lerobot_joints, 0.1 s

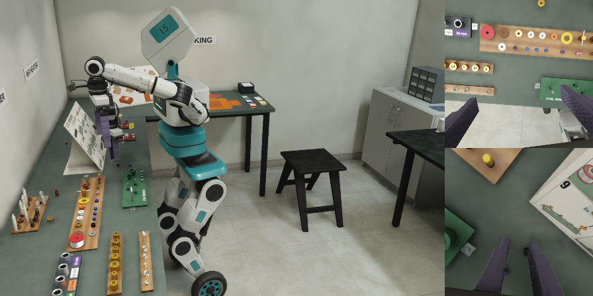R joints 104 30 -111 118 -86 72 -113, 366 -96 62, 0 0 -100, 31 -95 0, 29. L joints 139 47 -119 68 -64 110 -163, 475 393 367, 0 0 -100, 0 -100 0, 128. Torso joints 329. Base. Camera 662 1777 899, -40 -83 -39, -90 43 1
{"right_j1.pos": 103.6, "right_j2.pos": 29.8, "right_j3.pos": -111.0, "right_j4.pos": 117.9, "right_j5.pos": -86.1, "right_j6.pos": 72.1, "right_j7.pos": -112.9, "right_grip.pos": 23, "left_j1.pos": 139.1, "left_j2.pos": 47.5, "left_j3.pos": -119.2, "left_j4.pos": 68.3, "left_j5.pos": -63.9, "left_j6.pos": 110.2, "left_j7.pos": -162.9, "left_grip.pos": 100, "t1.pos": 328.5, "forward.pos": 0.0, "left.pos": 0.0, "turn_left.pos": 0.0}

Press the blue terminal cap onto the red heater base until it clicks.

{"right_j1.pos": 107.2, "right_j2.pos": 31.0, "right_j3.pos": -107.8, "right_j4.pos": 120.1, "right_j5.pos": -81.5, "right_j6.pos": 75.3, "right_j7.pos": -109.5, "right_grip.pos": 23, "left_j1.pos": 139.1, "left_j2.pos": 47.5, "left_j3.pos": -119.2, "left_j4.pos": 68.3, "left_j5.pos": -63.9, "left_j6.pos": 110.2, "left_j7.pos": -162.9, "left_grip.pos": 100, "t1.pos": 328.5, "forward.pos": -0.3, "left.pos": 0.0, "turn_left.pos": 0.0}
